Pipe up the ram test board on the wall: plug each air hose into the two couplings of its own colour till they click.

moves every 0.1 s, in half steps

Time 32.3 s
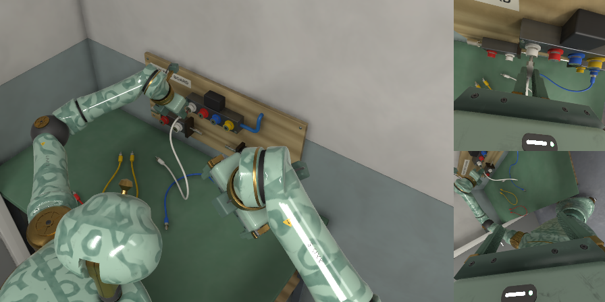C544 R501656379478585548556551434110e546652305 L469729527531587539578500438013e391698471

hold
hold
hold
L506498507
L507498511
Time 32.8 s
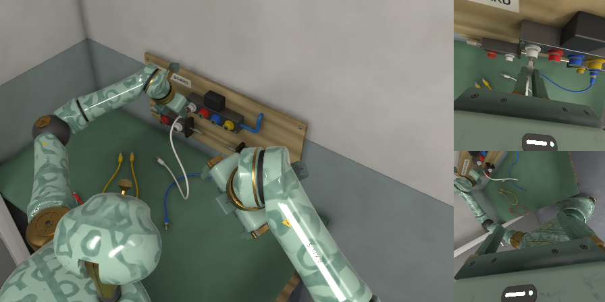C544 R500656379478585548556551434110e546652305 L469729527530587539578500438013e392698471

L507500511
hold
L503500505501500498500
hold
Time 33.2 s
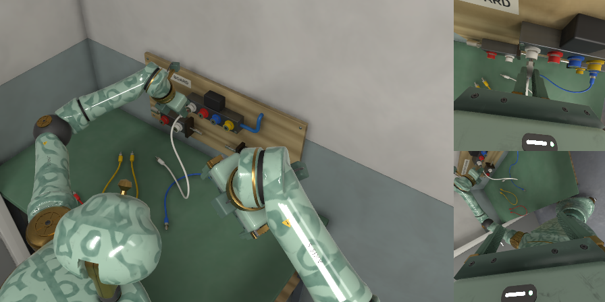C544 R500656379478585548556551434110e546652305 L470729528531587539578500438013e393698471

hold
L502498501
L500498500502500499510
L499498498
hold
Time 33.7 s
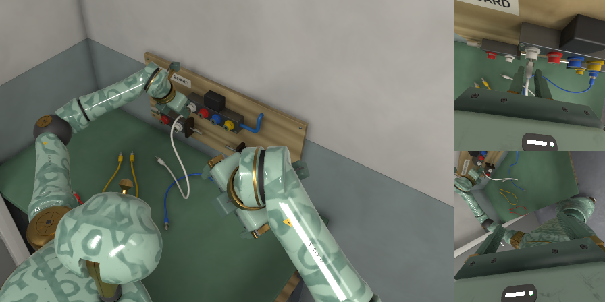C544 R501656380478585548556551434110e546652305 L470729528531587539579500438023e392698471

hold
L500500500
L501508504500496500500
L503514505500492500500
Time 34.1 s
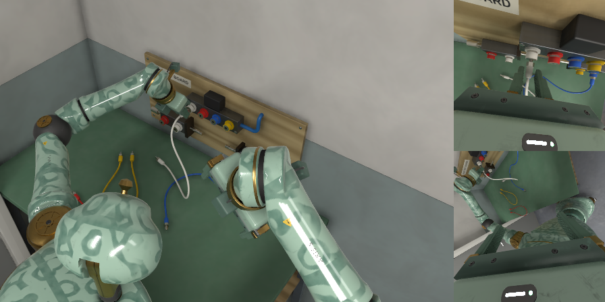C544 R501656380478585548556551434110e546652305 L470730528530587540579500439023e392698471

L503510503
L501502502
hold
hold
L499498498500500500478
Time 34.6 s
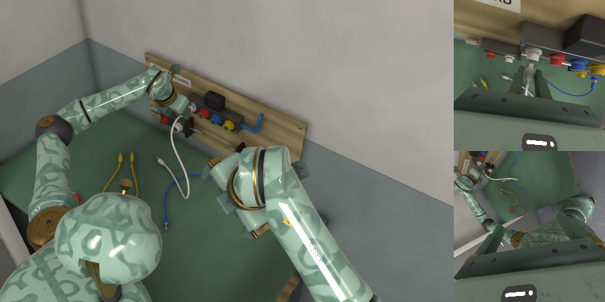C544 R501656380478585548556551434110e546652305 L470731529529587540581500441023e393699471

hold
hold
hold
hold
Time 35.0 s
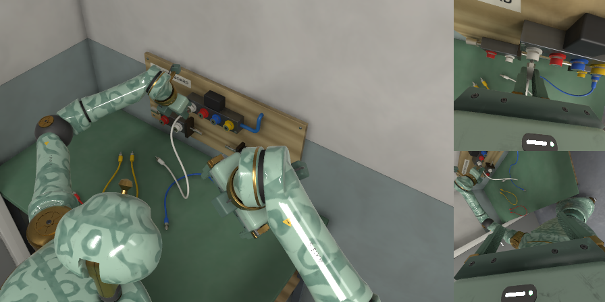C544 R501656380478585548556551434110e546652305 L470731528529587540581500441013e393699471

hold
L503498505501500498500
L506498509
L510500516503500497500
L516500523505498497500
